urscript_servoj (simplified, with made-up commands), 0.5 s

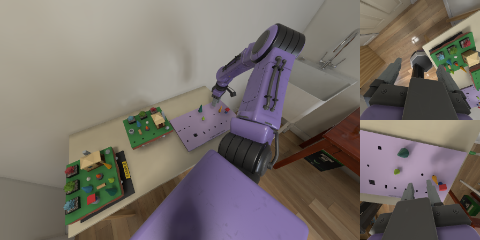R joints 156 49 -40 89 -10 -49 -33, 341 -642 136, 0 1 -100, 8 -100 -1, 35. L joints 153 85 46 117 55 132 -167, 400 390 341, 0 0 -100, 50 -87 0, 94. Torso joints 831. Base. Head -45 53. Camera 102 -53 719, 42 -43 -80, -71 -70 0
right: servoj([2.7140, 0.8554, -0.6914, 1.5554, -0.1762, -0.8477, -0.5727])
right: rq_move(160)
left: servoj([2.6666, 1.4798, 0.8056, 2.0354, 0.9515, 2.3036, -2.9164])
left: rq_move(0)
set_torso([0.831])
set_base([0.000, 0.000, 0.0000])
set_head([-0.7924, 0.9243])

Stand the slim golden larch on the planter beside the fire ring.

right: servoj([2.6775, 1.0214, -0.7038, 1.3557, -0.1945, -0.9047, -0.6995])
left: servoj([2.6673, 1.4808, 0.8053, 2.0361, 0.9490, 2.3054, -2.9178])
set_base([0.000, 0.000, -0.0003])
